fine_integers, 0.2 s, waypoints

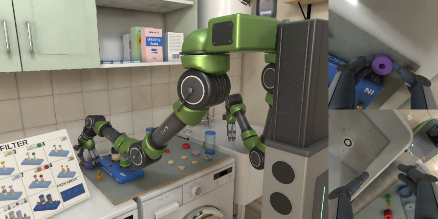R 456 -386 85, 0 0 -100, -75 66 0, 64, tips 0 -41 145, 12 40 147, -12 40 147. L 739 367 32, 0 0 -100, 90 44 0, 35, tips 0 26 145, 12 -26 147, -12 -26 146. Base. Camera -416 737 546, 79 -58 -21, -60 -80 -3
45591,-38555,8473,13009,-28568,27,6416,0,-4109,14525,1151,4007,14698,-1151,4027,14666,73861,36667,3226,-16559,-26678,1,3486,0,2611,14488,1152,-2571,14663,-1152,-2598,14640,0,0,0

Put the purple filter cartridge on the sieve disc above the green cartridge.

45586,-38559,8478,13010,-28570,29,6462,0,-4090,14526,1152,4042,14700,-1151,4036,14586,73534,36451,5222,-16564,-26685,5,1884,0,511,13788,1152,-919,14107,-1152,-936,14082,-8,-2,2
